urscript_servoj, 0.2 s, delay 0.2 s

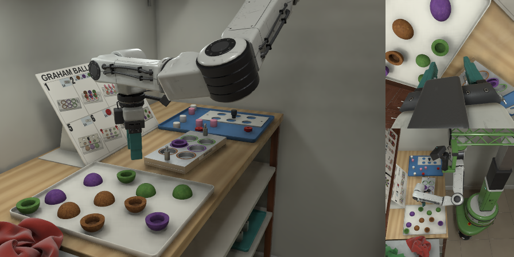R joints -94 65 102 110 -63 -88 -58, 643 201 85, 0 0 -100, 64 -77 0, 66. Torso joints 540. Base. Camera 128 958 448, 39 -86 -32, -91 -41 -1
servoj([-1.6478, 1.1332, 1.7797, 1.9152, -1.0913, -1.5364, -1.0166])
rq_move(76)
set_torso([0.540])
set_base([0.000, 0.000, 0.0000])

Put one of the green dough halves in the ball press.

servoj([-1.6672, 1.1353, 1.7944, 1.8077, -1.0914, -1.4725, -0.9088])
set_base([0.000, 0.000, -0.0002])
